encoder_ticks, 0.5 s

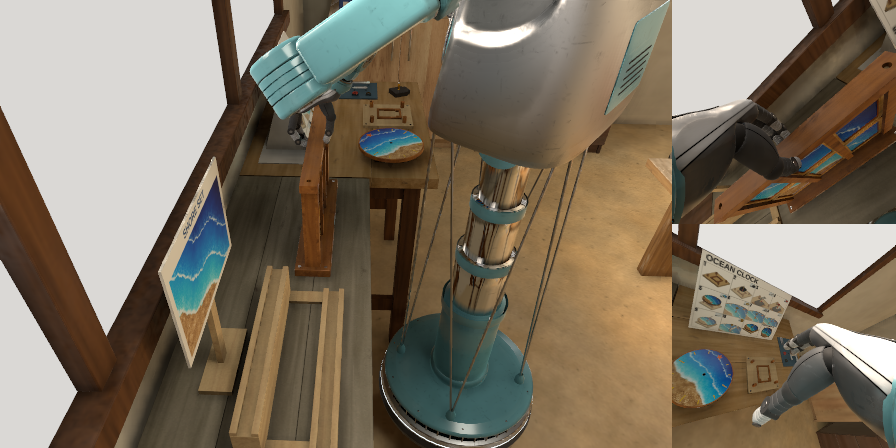R joints 14 19 -1 137 18 -111 15, 390 -261 393, 0 0 -100, 100 0 0, 96, tips 15 -12 123, 21 106 124, 4 106 125. L joints 43 52 -79 127 21 -98 113, 343 245 245, -7 -6 -100, -77 -63 10, 31, tips 15 -24 124, 21 -70 125, 4 -70 125. Torso joints 521. Base. Camera -344 923 761, 53 -58 -62, -74 -68 0
2211,2264,2041,3608,2257,785,2221,96,15,-12,123,21,106,124,4,106,125,2540,2640,1145,3494,2292,933,3331,31,15,-24,124,21,-70,125,4,-70,125,521,0,0,2048

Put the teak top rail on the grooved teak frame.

2211,2264,2041,3608,2257,785,2221,96,15,-12,123,21,106,124,4,106,125,2540,2640,1145,3494,2292,933,3331,42,15,-16,124,21,-77,125,4,-77,125,521,0,0,2048
